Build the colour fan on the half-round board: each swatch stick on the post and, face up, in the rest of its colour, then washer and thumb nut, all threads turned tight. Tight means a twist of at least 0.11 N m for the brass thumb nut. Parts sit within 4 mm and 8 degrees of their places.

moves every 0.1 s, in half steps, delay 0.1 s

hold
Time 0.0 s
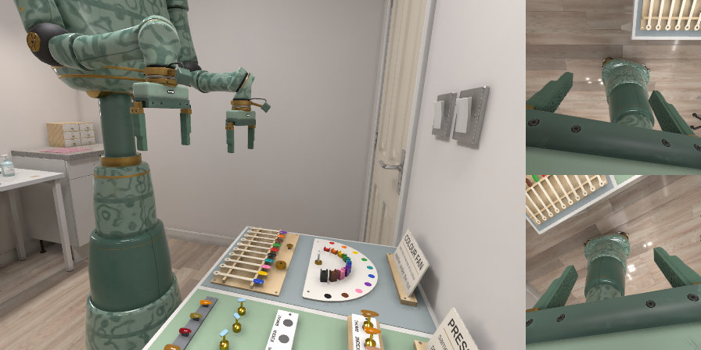C513 R446521398500600500454500411110e376465417 L480532473501600500454500411110e426466522

Re497500490
Re493500475
R500498500e493500467
Re496500478
hold
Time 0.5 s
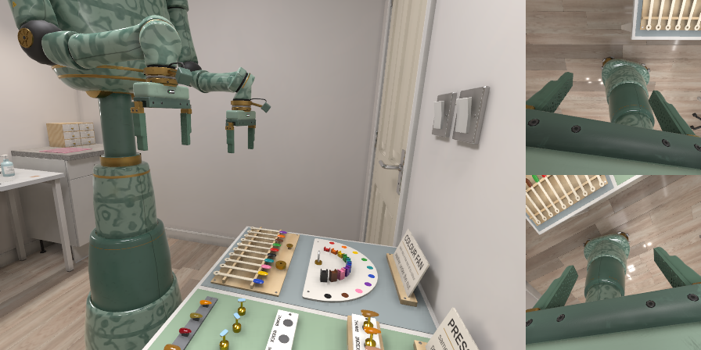C513 R446521398500600499454499411110e375465412 L481532473501600500454500411110e426466522

hold
hold
B502496501
B506488504
B511478508
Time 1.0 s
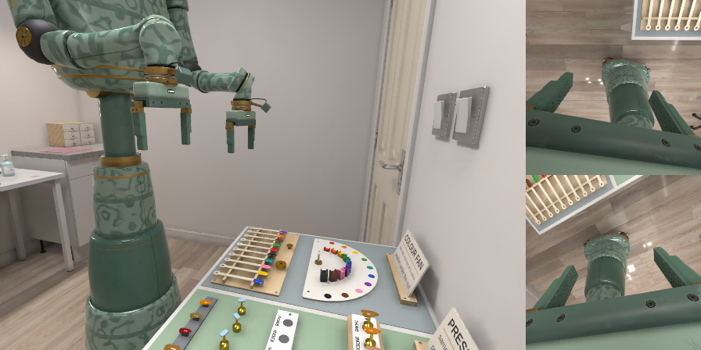C513 R446520397500600499454499411110e374465411 L481532473501600499454500411110e426466521

B516468512
B521459514
B525452517
B527447519
B528444520
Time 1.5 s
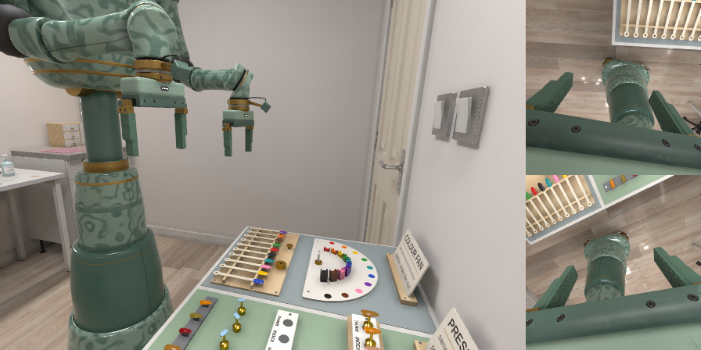C513 R450521377500600499459500409110e377465389 L480532454501600500459500409110e424466502

B529443520
B529444519
B527447518
B524453517
B521460515
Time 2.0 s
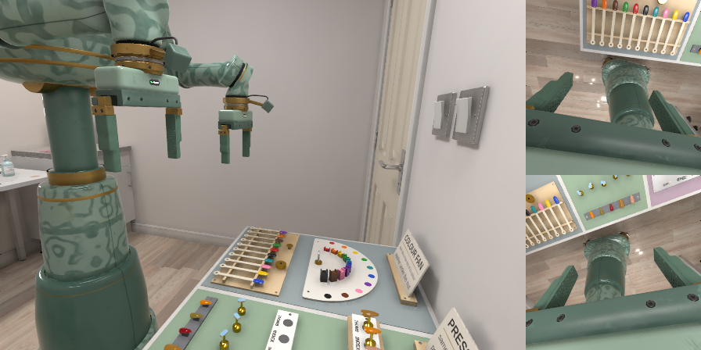C513 R457521348500600500466500406110e384465355 L482532427501600500465500406110e422466471

B517468511
B511477508
B505488504
hold
hold
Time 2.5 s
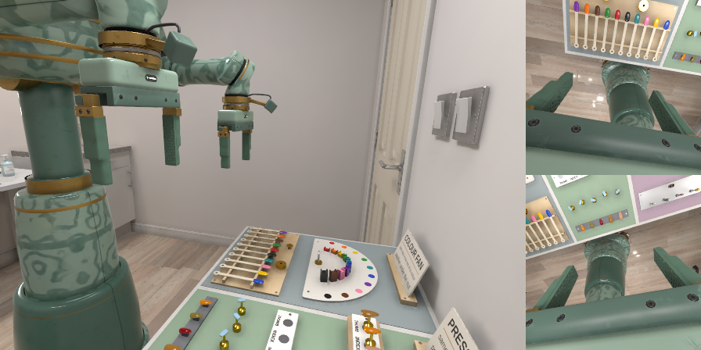C513 R461521335500600500469500405110e388465338 L483532416501600500468500405110e422466456

hold
hold
hold
hold
hold
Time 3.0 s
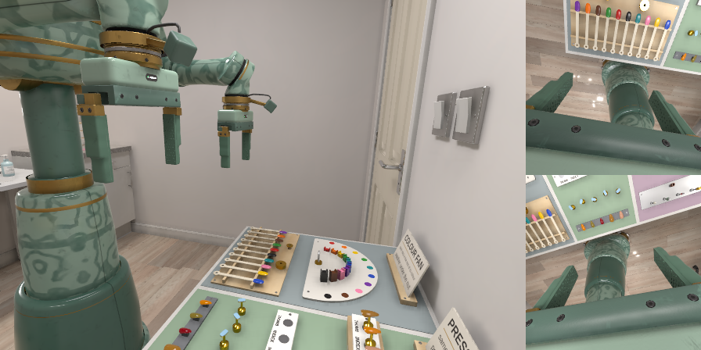C513 R461521337500600500469500405110e388465339 L483532417501600500468500405110e422466456

hold
hold
hold
R500498498 L500498498
Re500510504 Le498510500
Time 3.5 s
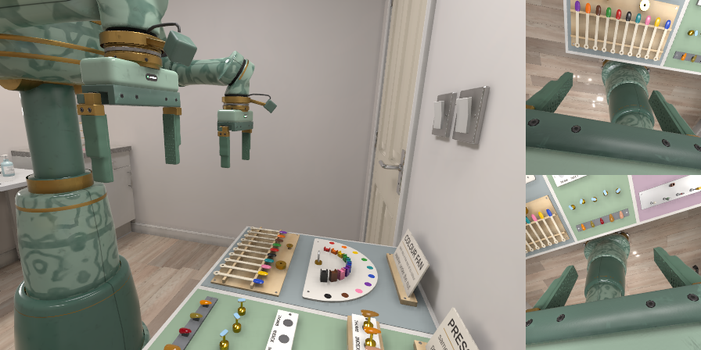C513 R461521337500600500469500405110e388465339 L483532417501600500468500405110e422466456

Re500522508 Le494522498
Re501530512 Le492530498
Re503532514 Le494534496
Re503532514 Le494534494
R500500500e505530514 Le494532494
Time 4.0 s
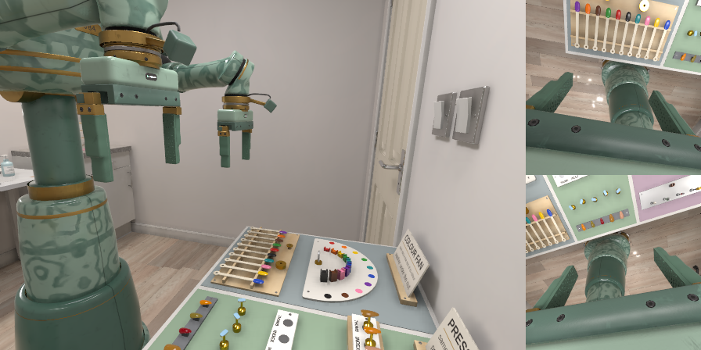C513 R461521337500600500468500405110e388471341 L483532417501600499468500405110e421472455

Re503522512 L500500500e496524494
R500500500 Le498514496
hold
hold
R498500500
hold
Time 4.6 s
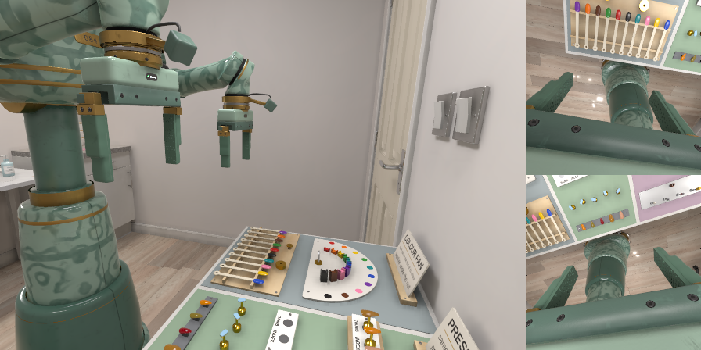C513 R461521337500600500468500405110e389476343 L483532417501600499468500405110e420478454

Re502508504 Le498508498
hold
hold
hold
hold
L500502500
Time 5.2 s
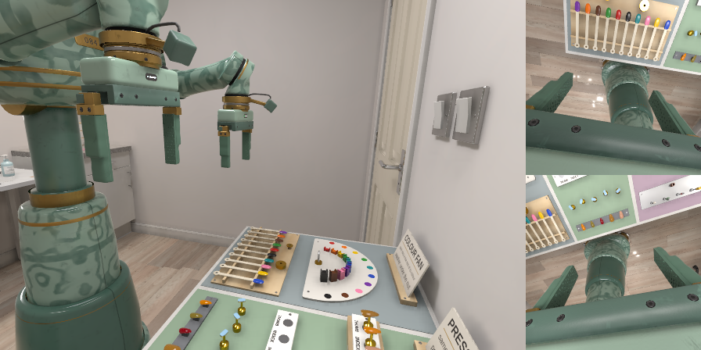C513 R461521337500600500468500405110e389477344 L483532417501600500468500405110e420479454

L502506498
L504516492498498502500
L509528486498498504500
L515538483498498504500e523498483
L517546479496496504500e527496480
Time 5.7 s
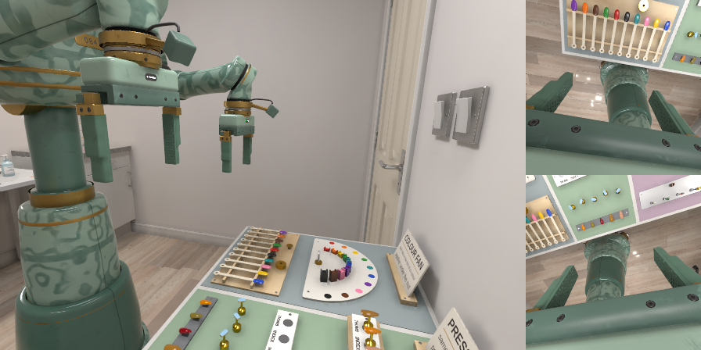C513 R461521337500600500468500405110e389477344 L484536415499600499469499405110e422478453

R500500500 L519554479496496504500e533490480
L519558479498496504500
L521560483498496502500
L521560491
L518556499500498498500
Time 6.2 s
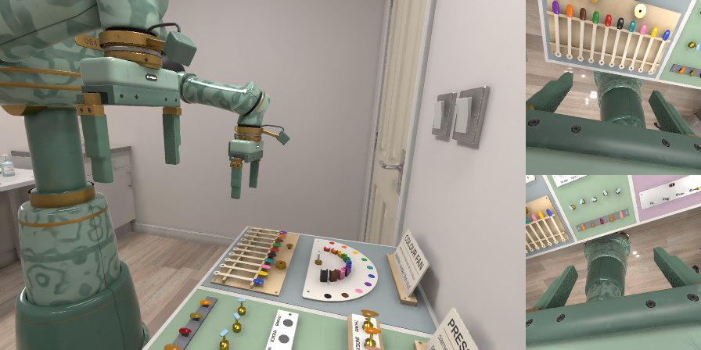C513 R461521337500600500468500405110e389477344 L490551410495600497473495404110e432475447

L518552503500496496500
L516546509502498496500
L511538515502500496500
L509530517502500496500
L505522514502500496500
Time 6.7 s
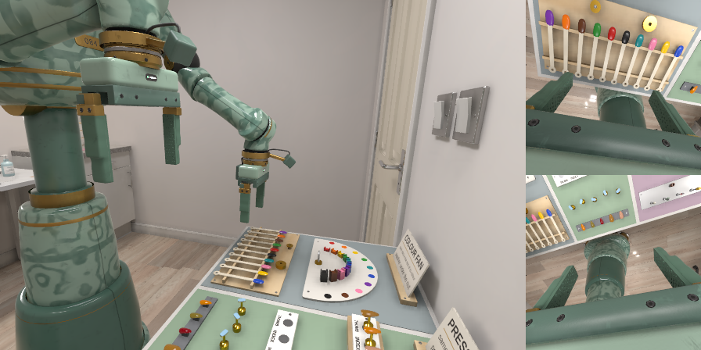C513 R461521337500600500468500405110e389477344 L494565412497600498475497403110e444469442

L503516512502500496500
L501510510
L502504504502500498500
hold
hold
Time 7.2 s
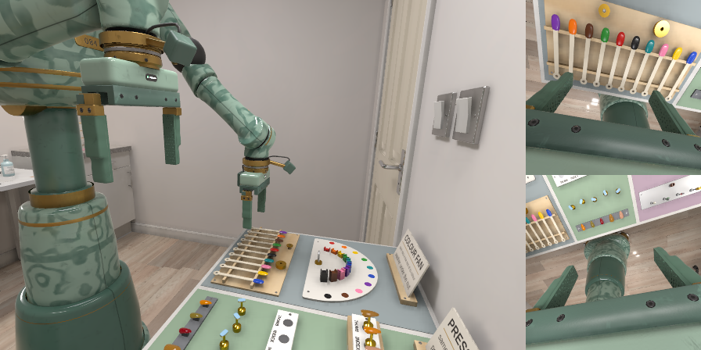C513 R461521337500600500468500405110e389477344 L496569415500600500475500403110e448465439

L500498502
hold
L498504500500500500460
L498508500500500500460
L500504500500500500460
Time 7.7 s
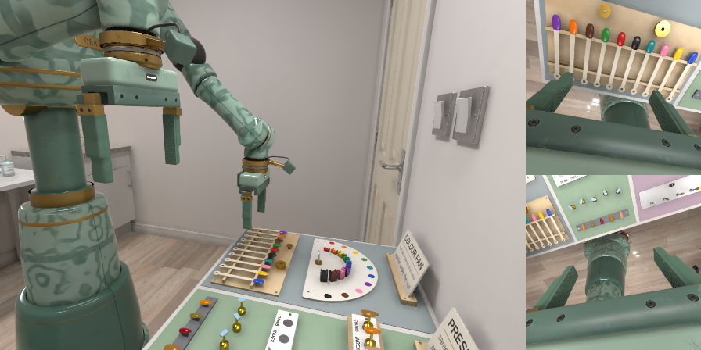C513 R461521337500600500468500405110e389477344 L496570415500600500475500403099e448465438

L500500500500500500460
L498500500500500500460
L500500500500500500488
hold
hold
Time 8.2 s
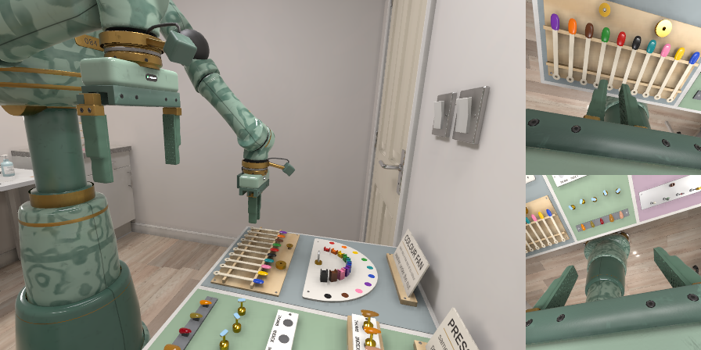C513 R461521337500600500468500405110e389477344 L496570415500600500475500403018e451462435

hold
Re499502488
R500498500e498502460
Re498498434
Re501492420
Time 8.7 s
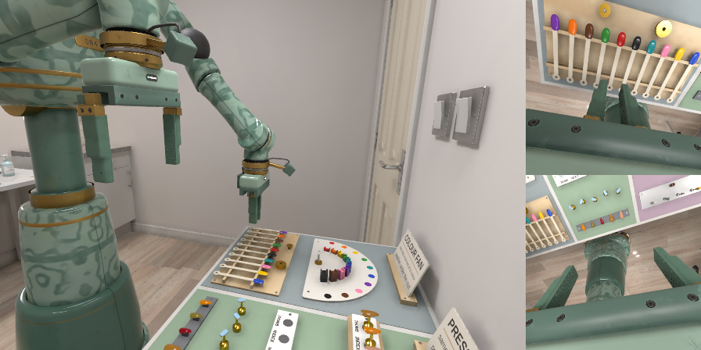C513 R461521337500600500468500405110e389477340 L496570415500600500475500403018e452462435

R500498500e505484416
Re509478416
Re513472419
Re517466421
Re522460425
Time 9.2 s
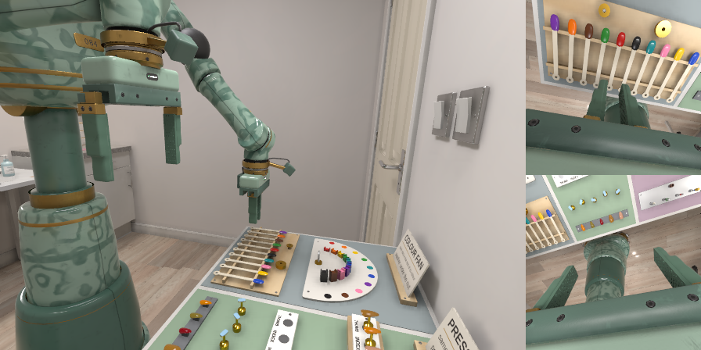C513 R461521337500600499468499405110e391473318 L496570415500600500475500403018e451462435

R500498500e526454431
Re528450438
Re531448444
R500498502e533446452
Re535444458
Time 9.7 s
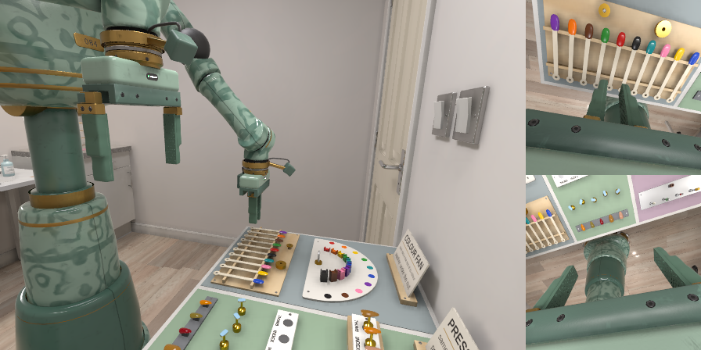C513 R461521337500600499469499405110e398461300 L496570415500600500475500403018e451462435

R500494500e526454469
R500486500e513474483
R500474500 L498498500
R500458502 Le496504504
R500440502
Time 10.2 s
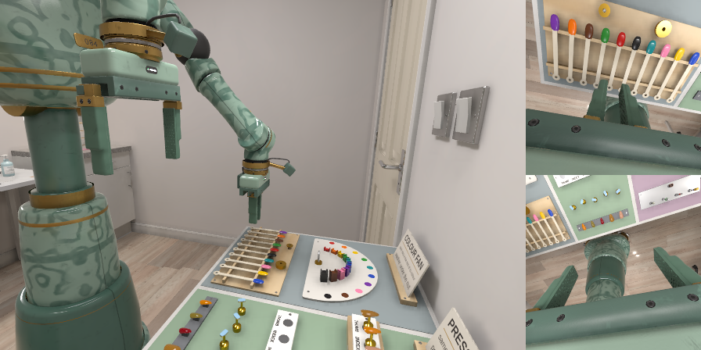C513 R461518336500600499469500405110e404451293 L496570415500600500475500403018e452462435

R498422500
R500408500 L500500500
R500398500
R500392502
R500390502
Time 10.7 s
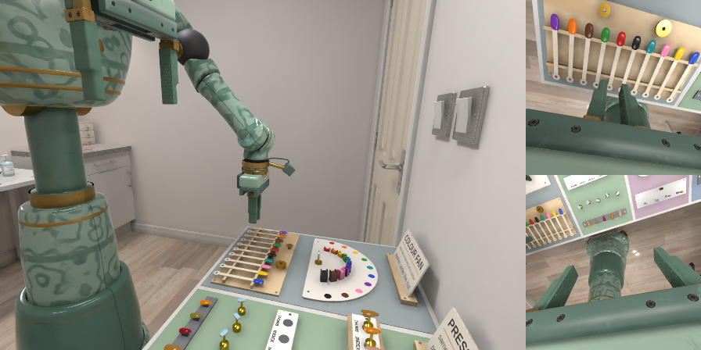C513 R461496336501600500468500405110e407440287 L496570415500600500475500403018e451462435

R498390500
R498390500
R500394502
R500398502
R500408500
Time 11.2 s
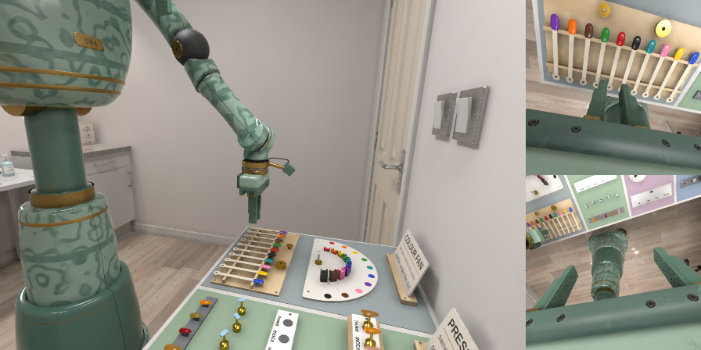C513 R461466337501600499468500405110e413420282 L496570415500600500475500403018e451462435

R498422502
R498436502e506458500
R500450500
R500464500
R500476500
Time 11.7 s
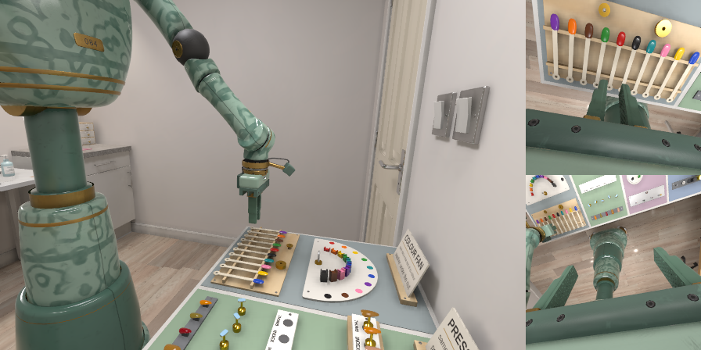C513 R461447337500600499468500405110e416405281 L496570415500600500475500403018e451462435

R500486500
hold
hold
hold
Le487514511
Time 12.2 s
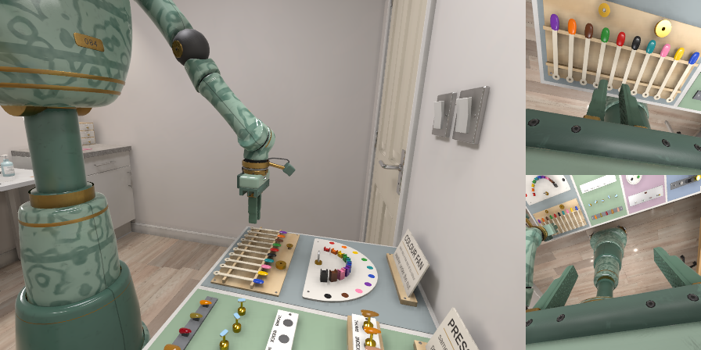C513 R461443336500600499468499405110e416403281 L496570415500600500475500403018e451462435

R498504502 Le475530523
R498508502 L500498502e470536526
R498514502e500516500 L500498502e471538524
R500518500e500520500 Le471540522
R500522500e500524500 Le473544520
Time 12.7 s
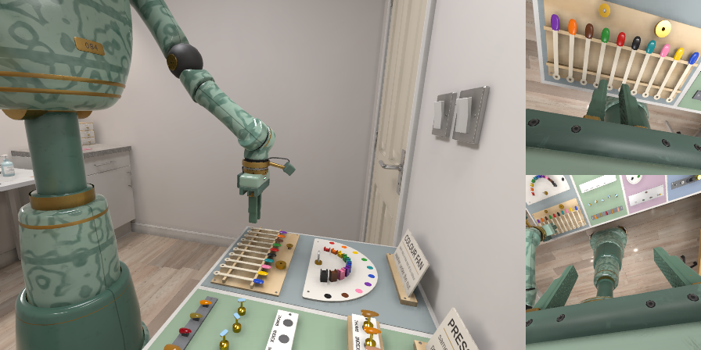C513 R461446337500600499468499405110e416405281 L496570415500600500475500403018e445469440

R500524500e498526498 L500498500e473546518
R498528500e498530498 L500498502e475548517
R498532500e498534498 Le477548515
R498536500e500536500 Le477550513
R500536500e500538500 Le479550511
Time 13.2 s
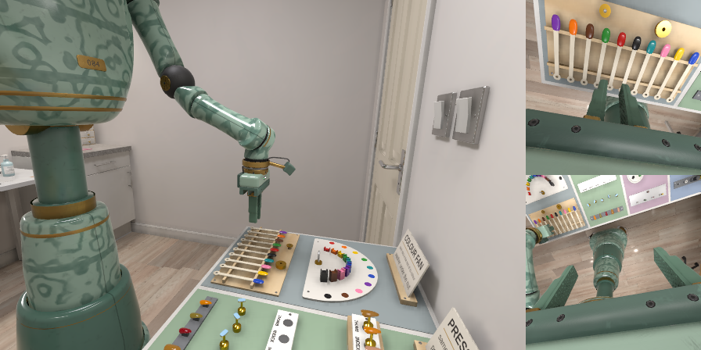C513 R461454337500600499468499405110e416413281 L495570415500600500474500403018e438482445

R500538500e500540500 L502500500e482550507
R500542500e500542500 Le484550503
R500544500e500544498 L500498500e484550501
R498542500e500544498 Le486548501
R498542502e500544498 L500500502500498500500e488546499
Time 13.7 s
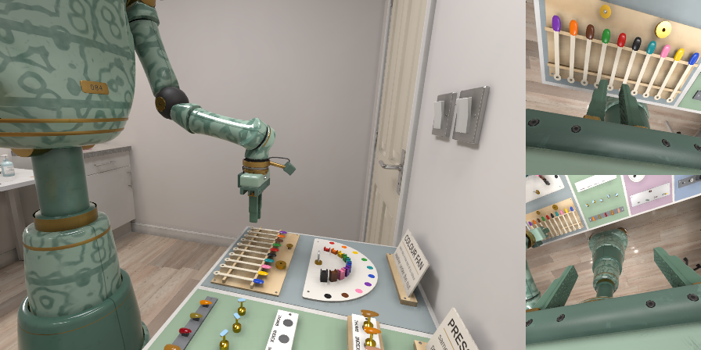C513 R461466336500600499468499405110e416424281 L496570415500600500474500403018e433496447

R500542502e500542498 Le488544495
R500542500e500540498 Le490542493
R500540500e500540498 Le492542494
R500538500e502540498 Le494542492
R498534500e502538498 Le495542490
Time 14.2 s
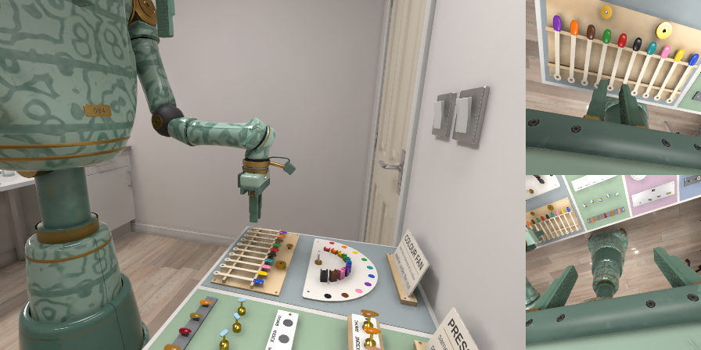C513 R461476336500600499468499405110e416436281 L496570415500600500475500403018e430508446

R498532502e502536498 Le495542486
R500530502e502532498 L500500500e497536486
R500526500e500526498 Le499526490
R498520500e500522498 L500502500e499520490
R498518500e500518498 Le498518492
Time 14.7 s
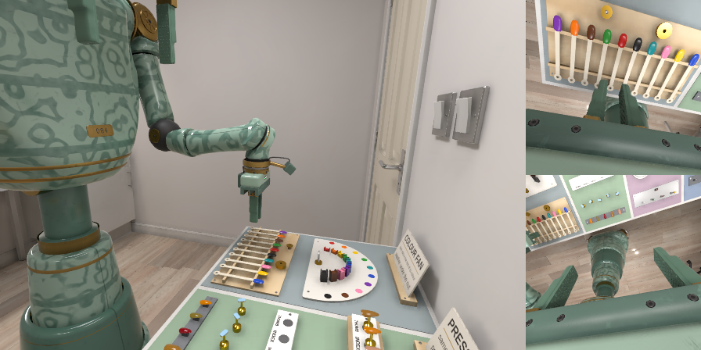C513 R461485336500600499468499405110e417445281 L496570415500600500475500403018e428518443

R500514500
R500508500e500508500 Le500508496
hold
hold
hold
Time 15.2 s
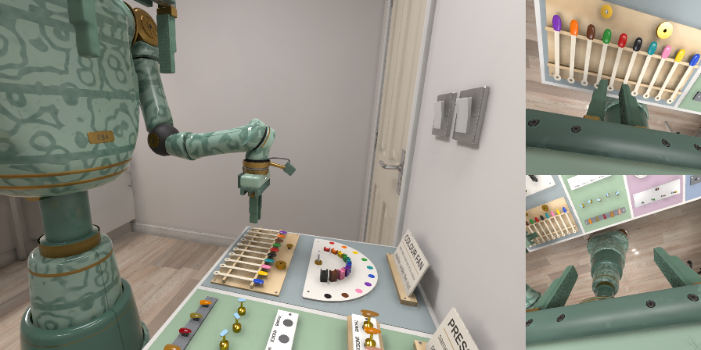C513 R461488336500600499468499405110e417448280 L496570415500600500475500403018e428522442

hold
L500500500e505502512
L502500500e518502539
L502498500e532498564
Le540492572
L500500500e544484573
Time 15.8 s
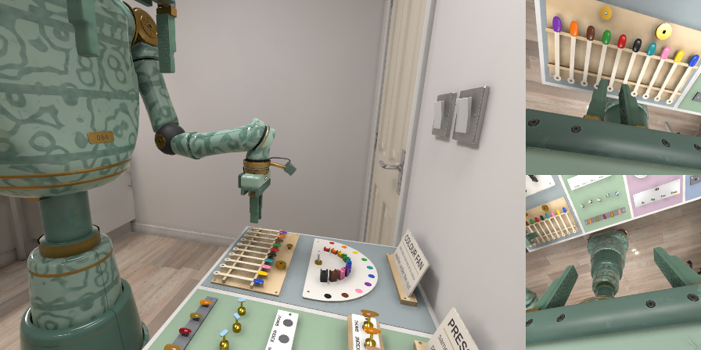C513 R461488336500600499468499405110e417448280 L496570415500600500475500403018e432521449

Le548476571
L500498498498500500500e552470567
Le555464561
Le555458553
Le555452545
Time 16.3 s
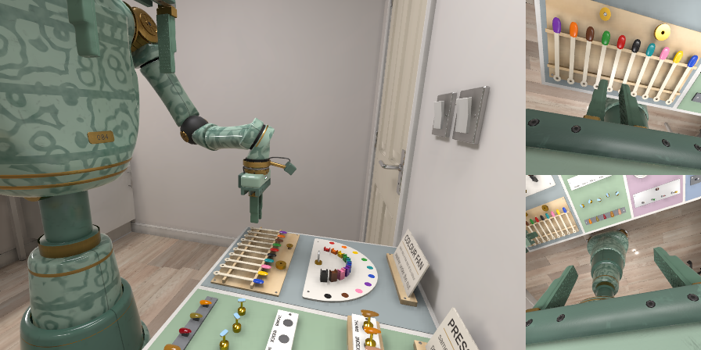C513 R461488336500600499468499405110e417448280 L496570415501600500475501403018e445515467

L498500498e556448537
Le554446529
L500498498e553446523
L500498498498502500500e551444515
Le548444509
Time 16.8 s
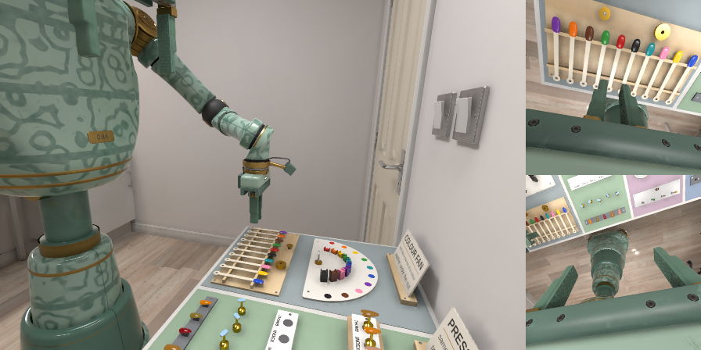C513 R461488336500600499468499405110e417448280 L496570415500600500475501403018e460501476

Le544444503
L498498500500500502500e542444496
Le541442490
Le537442484
L498498498e535442480
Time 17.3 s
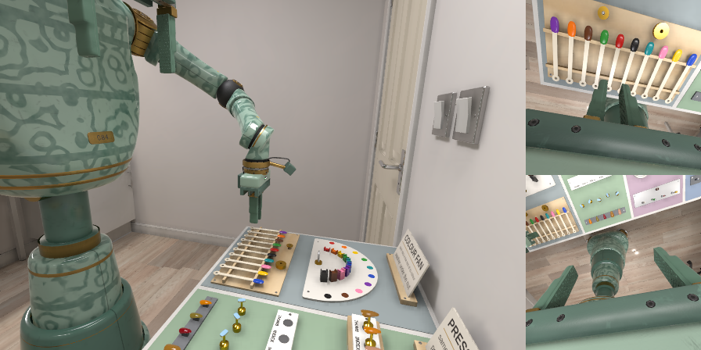C513 R461488336500600499468499405110e417448280 L496570415500600500475500403018e472486477

Le525456481
L500500502
L500500502
hold
hold
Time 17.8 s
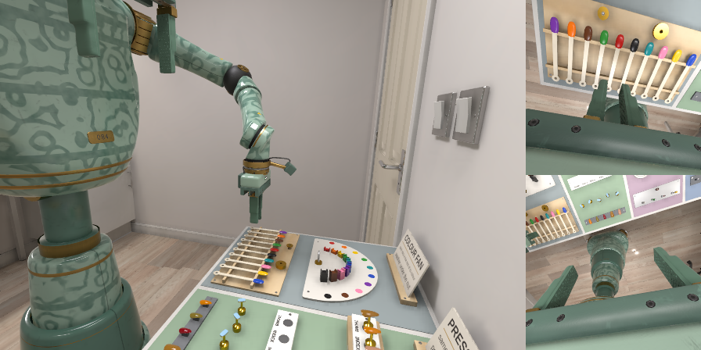C513 R461488336500600499468499405110e417448280 L496570415500600500475500403018e477477473

hold
R498502500
R498504502e498492498 L500498500
R500508502e496486496
R500510500e496490498 Le504502506
R500514500e498498498 Le506504506
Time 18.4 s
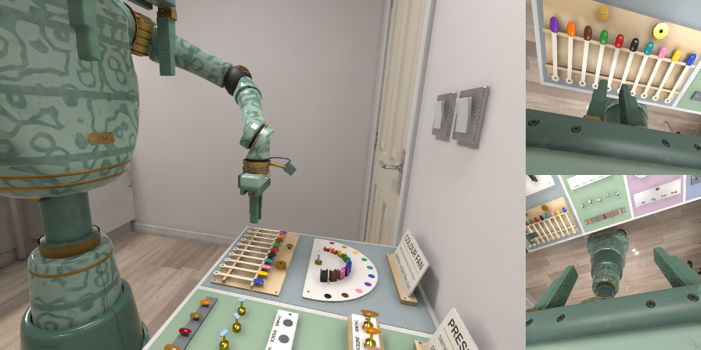C513 R461489337500600499468499405110e417446280 L496570415500600500475500403018e477477473

R500518500e498504498 L500498500e506508508
R500520500e498506498 Le506508508
R498524500e498510498 Le506510508
R498528502e498514498 Le505512510
R498530500e500516498 Le505512510
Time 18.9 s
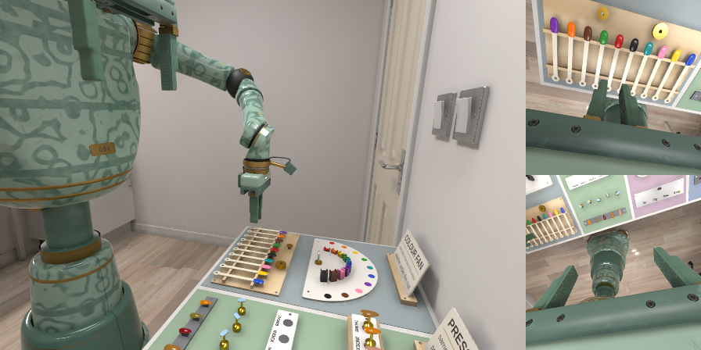C513 R461495336500600499468499405110e417447279 L496570415500600500475500403018e479479475

R500532500e500520498 L500498500e507514510
R500536500e500524498 Le507516510
R500538500e502526496 L500498500e507516512
R500538500e502526496 Le507516510
R498540502e502528496 Le507516510
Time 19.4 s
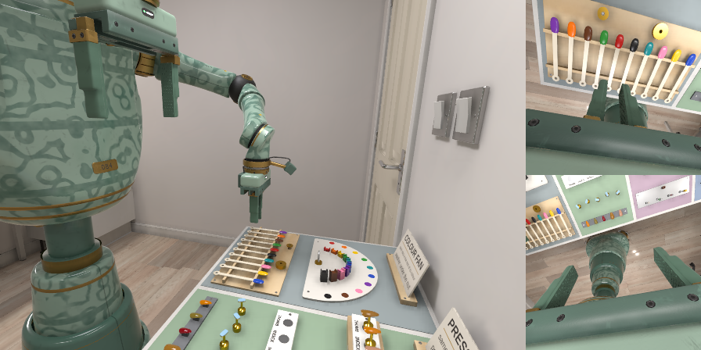C513 R461505336500600499468499405110e417453279 L496570415500600500475500403018e480484478

R498542500e502530496 L500498502e507516510
R500542500e502532496 Le507516510
R500542502e504532496 Le508518508
R498540502e504530496 Le508518508
R498538500e504530496 Le508518506
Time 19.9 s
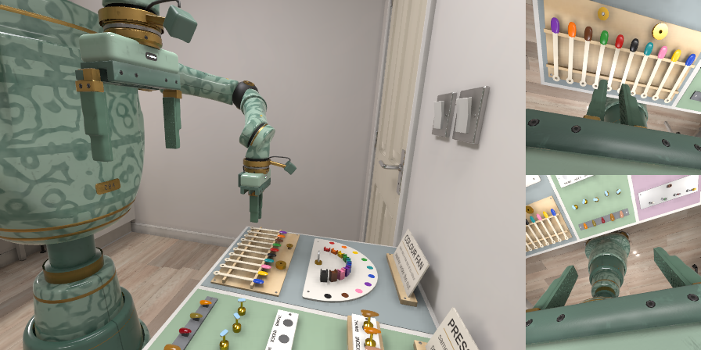C513 R461517336500600499468499405110e418462278 L496570415500600500475500403018e482488481

R500536500e504528496 Le508516506
R500538500e504530496 Le508516506
R500536500e504530496 Le508518506
R500536500e504530496 Le508518506
R498538500e504530496 Le508518506
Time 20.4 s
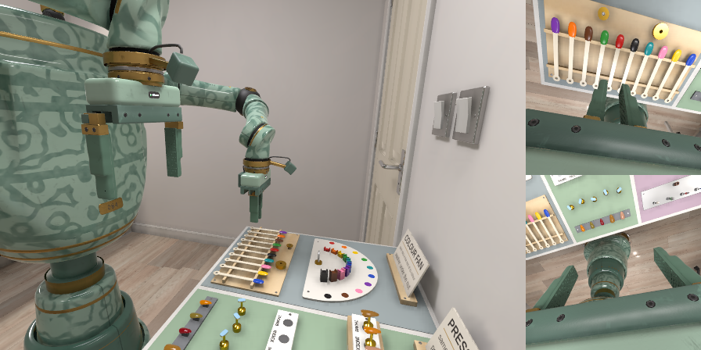C513 R461527336500600499468499405110e419470277 L496570415500600500475500403018e484493483

R498536500e506530496 Le508518506
R498536502e506532496 L500500500e508518504
R500536502e506530496 Le508518504
R500536500e506528496 L500500500e508518504
R498534500e504528496 Le508518504
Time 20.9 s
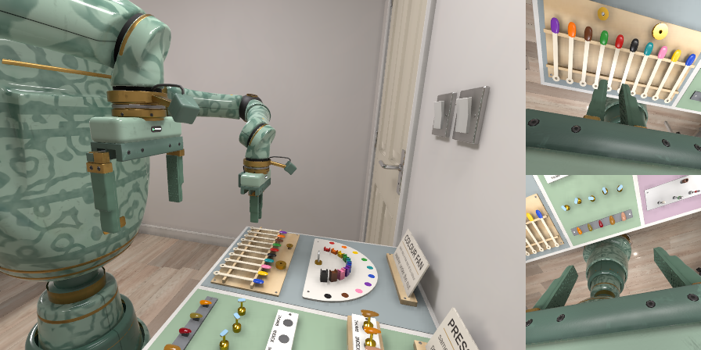C513 R461538337500600499468499405110e421479276 L496570415500600500475500403018e486498485

R498530500e504526496 Le508518504
R500528500e506526496 Le508518504
R500526500e504522496 Le508516502
R498522500e504518496 Le506514502
R498518500e502514498 Le504510502
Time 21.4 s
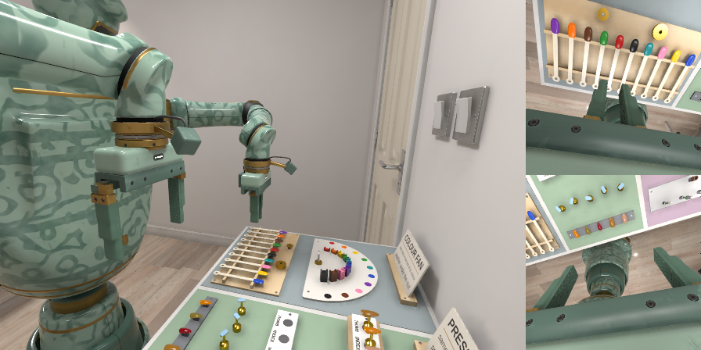C513 R461546336500600499468499405110e422486275 L496570415500600500475500403018e489503486

R498516502e502510498 Le504508500
R498514502e502508498 L500502500
R500510500e502504500 L500502500
R500506500e498498498
Re498494500
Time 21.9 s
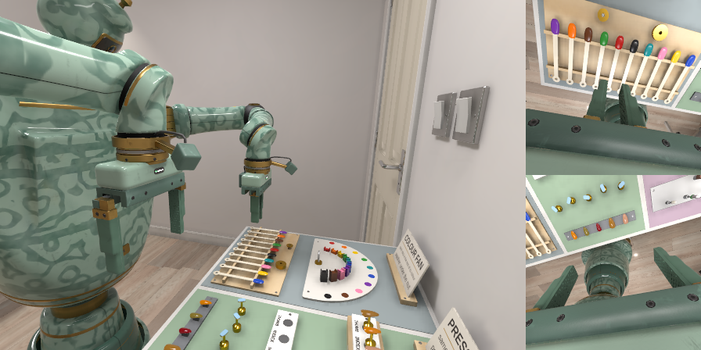C513 R461550336500600499468499405110e423488275 L496570415500600500475500403018e489505486

hold
hold
hold
L496518502
L494538504
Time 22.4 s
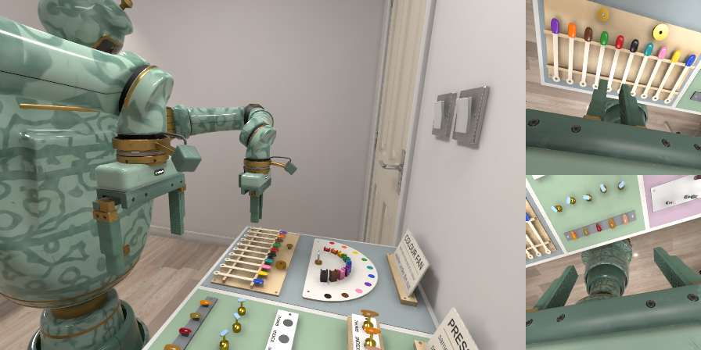C513 R461551337500600499468499405110e423487275 L496570415500600500475500403018e490505486

L492556504500500498500
L490564503
L490554503
L496538502
L498518500
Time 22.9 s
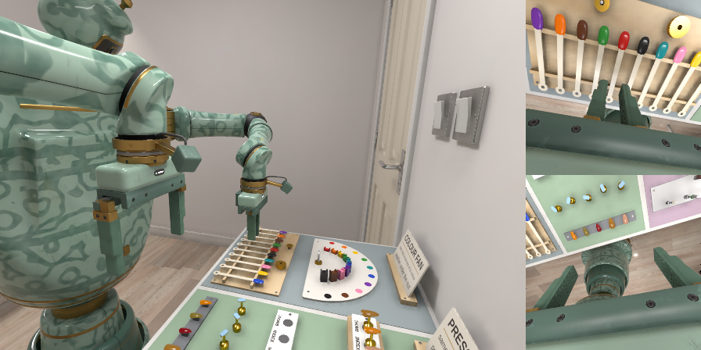C513 R461551337500600499468499405110e423487275 L494584416500600500475500403018e490513486

hold
hold
hold
L500508500
L500514500
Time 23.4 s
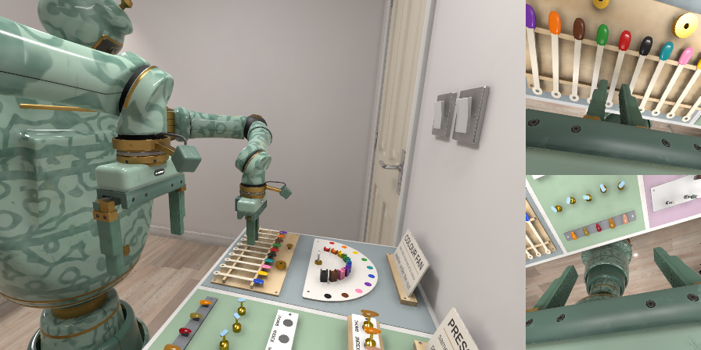C513 R461551337500600499468499405110e423487275 L494586416500600500475500403018e490515486

L500516502
L500514502
L500508500
L498504500
hold
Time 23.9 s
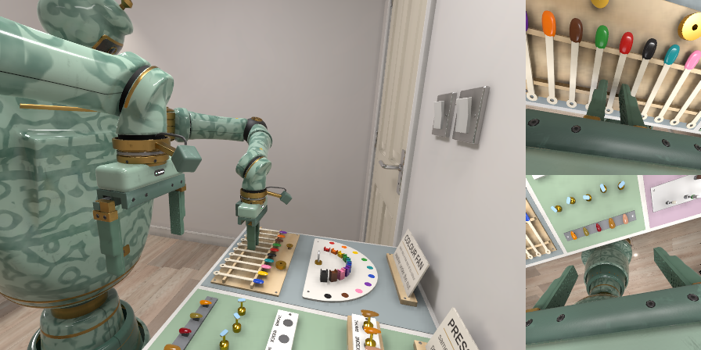C513 R461551337500600499468499405110e423487275 L494590416501600500475500403018e490517486

hold
L500498500500498500488
hold
hold
hold
